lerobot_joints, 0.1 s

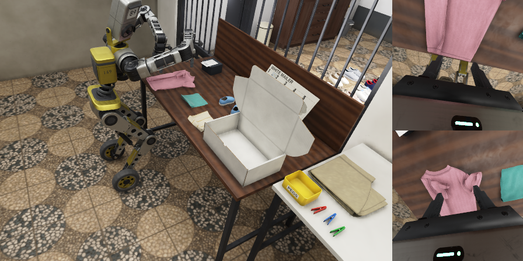R joints 110 16 -102 80 105 -85 65, 501 -42 929, 10 0 -99, -5 -100 -1, 71. L joints 118 13 -100 115 118 -76 97, 282 -14 912, -7 0 -100, 2 -100 0, 68. Torso joints 290. Base. Camera -378 -1591 1824, 41 64 -64, 87 -48 8
{"right_j1.pos": 110.3, "right_j2.pos": 15.9, "right_j3.pos": -101.8, "right_j4.pos": 79.7, "right_j5.pos": 105.0, "right_j6.pos": -85.1, "right_j7.pos": 64.8, "right_grip.pos": 65, "left_j1.pos": 117.8, "left_j2.pos": 12.8, "left_j3.pos": -99.5, "left_j4.pos": 114.7, "left_j5.pos": 118.2, "left_j6.pos": -76.1, "left_j7.pos": 96.8, "left_grip.pos": 62, "t1.pos": 290.0, "forward.pos": 0.0, "left.pos": 0.0, "turn_left.pos": 0.0}

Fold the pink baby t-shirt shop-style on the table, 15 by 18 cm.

{"right_j1.pos": 108.9, "right_j2.pos": 20.0, "right_j3.pos": -104.3, "right_j4.pos": 85.1, "right_j5.pos": 103.7, "right_j6.pos": -82.5, "right_j7.pos": 69.5, "right_grip.pos": 57, "left_j1.pos": 115.6, "left_j2.pos": 8.8, "left_j3.pos": -101.5, "left_j4.pos": 114.7, "left_j5.pos": 115.2, "left_j6.pos": -72.7, "left_j7.pos": 100.1, "left_grip.pos": 51, "t1.pos": 289.8, "forward.pos": -0.1, "left.pos": 0.0, "turn_left.pos": 0.0}
